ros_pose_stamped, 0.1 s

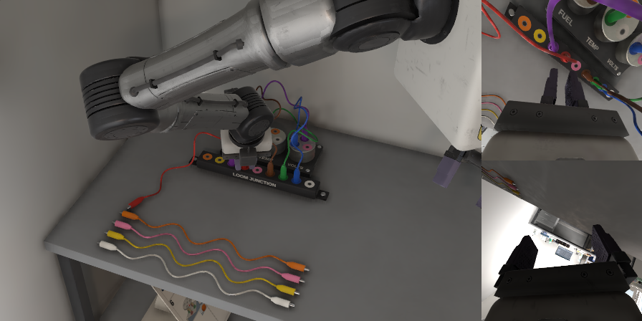R 126 -67 983, -36 61 -71, -31 -79 -53, 94. L 399 261 917, 33 -6 -94, -19 -98 0, 17. Base. Camera -582 568 1827, 71 -22 -66, -29 -96 0
right_pose: {position: {x: 0.1258, y: -0.0674, z: 0.9833}, orientation: {x: -0.919, y: 0.094, z: 0.226, w: 0.309}}
right_gripper: {position: 0.0940}
left_pose: {position: {x: 0.3993, y: 0.2612, z: 0.9166}, orientation: {x: 0.981, y: -0.093, z: 0.169, w: 0.016}}
left_gripper: {position: 0.0169}
base: {forward: 0.0000, left: 0.0000, turn_left: 0.000}

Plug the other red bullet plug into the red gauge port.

right_pose: {position: {x: 0.1260, y: -0.0671, z: 0.9831}, orientation: {x: -0.919, y: 0.094, z: 0.226, w: 0.309}}
left_pose: {position: {x: 0.3859, y: 0.2900, z: 0.9378}, orientation: {x: 0.984, y: -0.150, z: 0.094, w: 0.010}}
left_gripper: {position: 0.0309}
base: {forward: 0.0000, left: -0.0001, turn_left: 0.000}
